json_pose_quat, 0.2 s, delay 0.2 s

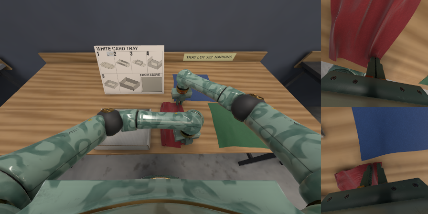R 568 -122 13, 0 0 -100, 8 -100 0, 15. L 320 -117 14, 0 -2 -100, 14 -99 2, 2. Base. Head 0 54. Camera 136 0 571, 58 0 -81, 0 -100 0
{"right": {"position": [0.568, -0.122, 0.013], "rotation": [0.001, 0.999, 0.039, 0.001], "gripper": 0.015}, "left": {"position": [0.320, -0.117, 0.014], "rotation": [0.009, 0.997, 0.072, -0.002], "gripper": 0.002}, "base": [0.000, 0.000, 0.000], "head": [0.001, 0.948]}

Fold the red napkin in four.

{"right": {"position": [0.568, -0.122, 0.011], "rotation": [0.004, 0.999, 0.039, 0.000], "gripper": 0.009}, "left": {"position": [0.321, -0.117, 0.012], "rotation": [0.008, 0.997, 0.072, -0.003], "gripper": 0.003}}
